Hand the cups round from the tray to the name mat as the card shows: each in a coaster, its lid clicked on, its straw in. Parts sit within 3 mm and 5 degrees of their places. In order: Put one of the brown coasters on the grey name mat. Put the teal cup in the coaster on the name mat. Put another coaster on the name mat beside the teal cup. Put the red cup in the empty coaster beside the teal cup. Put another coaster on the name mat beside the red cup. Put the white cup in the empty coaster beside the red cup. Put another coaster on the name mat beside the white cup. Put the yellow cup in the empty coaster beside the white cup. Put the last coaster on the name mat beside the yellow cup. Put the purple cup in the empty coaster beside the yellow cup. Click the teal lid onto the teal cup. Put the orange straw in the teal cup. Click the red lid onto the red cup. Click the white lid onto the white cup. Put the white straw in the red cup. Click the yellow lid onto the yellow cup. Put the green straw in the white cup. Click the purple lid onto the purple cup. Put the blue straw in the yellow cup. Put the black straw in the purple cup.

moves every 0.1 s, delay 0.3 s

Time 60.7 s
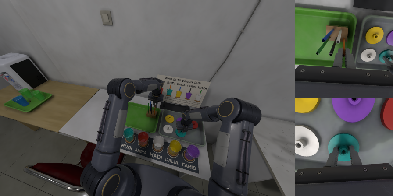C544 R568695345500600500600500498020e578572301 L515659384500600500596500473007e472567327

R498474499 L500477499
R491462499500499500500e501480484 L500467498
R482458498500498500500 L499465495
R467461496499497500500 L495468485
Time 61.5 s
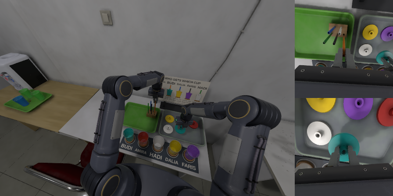C544 R558676345500600500600500501020e573559293 L514643380500600500596500473007e467557320

R442489494500498500500 L448486487
R443491494500497500500 L448489491
R442492493500497501500 L447490493
R443493493500497501500 L447491495
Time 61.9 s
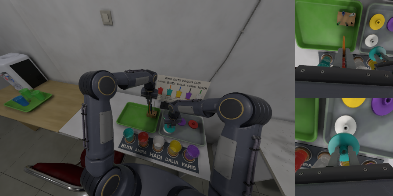C544 R535669343500600500600500505020e561556293 L497636371501600500596500473007e454548310

R444494493500497500500 L448491497
R442495494500497500500 L447491498
R443496494 L447492499
R443496494500498501500 L447493500
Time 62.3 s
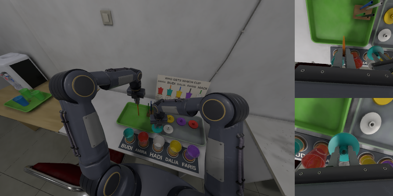C544 R508665340500600500600500510020e547557294 L472632369500600500596500473007e443544302

R444496494501497501500 L448493501
R445497493501497500500 L449494501
R448498493500497500500 L453494501
R459499495 L463496501
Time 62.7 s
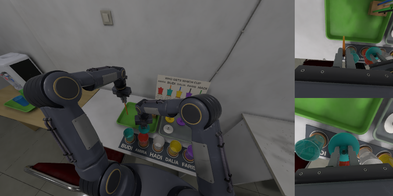C544 R487664338500600499599500512020e533561294 L453629369501600500596499473007e436543297

R471499496 L474496502
R485499498 L488498500
L497498499
hold
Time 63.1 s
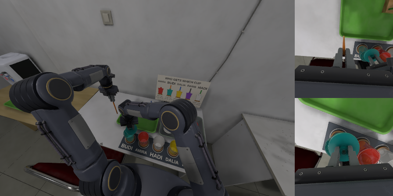C544 R466664336500600499599500516020e521567294 L434627370501600500596499473007e433544296

hold
hold
hold
hold
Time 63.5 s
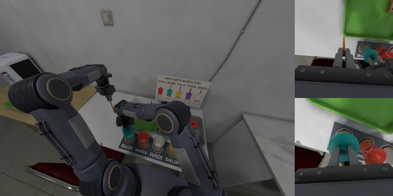C544 R464664336500600499599500516020e520568294 L433627370500600500596500473007e433544296

R502499499
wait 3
R501503493
R502507488
R502508489
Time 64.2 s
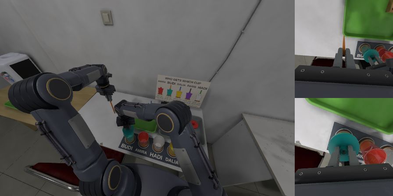C544 R465664336500600499599500516020e520567294 L433627370500600500596500473007e433544296

R501506494
R501506498500499500500
R500507499
R500508499
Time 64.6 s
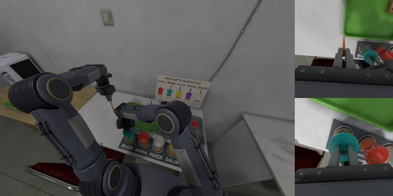C544 R465667332500600500599500516020e520567293 L433627370500600500596500473007e433544296

R501508499
R501508499
R501510498
R502510498
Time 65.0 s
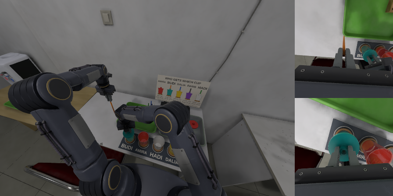C544 R465670332500600500599500517020e519568294 L433627371500600500596500473007e433544296

hold
R502505498e502504503
R502500498e503501502
R502495498e503499500
